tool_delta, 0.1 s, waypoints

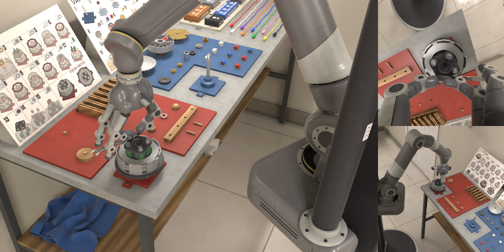R -140 748 927, 0 100 2, -82 1 -58, 8, tips 0 -17 159, 30 94 176, 0 14 160, -30 95 177. Base. Camera 862, 0 61 79, 100 -1 0

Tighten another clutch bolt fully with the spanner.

R500500504500500500492t500521485i500501500m500469476r500500500 B500500500
